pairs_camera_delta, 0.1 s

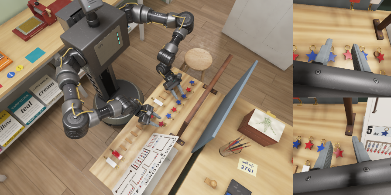R 67 143 1033, 74 48 48, -29 86 -42, 42. L 210 -16 1121, 51 81 31, -76 58 -29, 42. Base. Camera 1143, -2 -44 -90

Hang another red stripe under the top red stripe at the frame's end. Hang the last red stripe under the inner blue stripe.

R: position x=-50 y=+38 z=-3 rotation rx=+2.1 ry=-4.9 rz=+5.4 | L: position x=-53 y=+31 z=+4 rotation rx=+5.7 ry=-5.2 rz=-0.1 | base forward=+0 left=+0 turn_left=+0.0
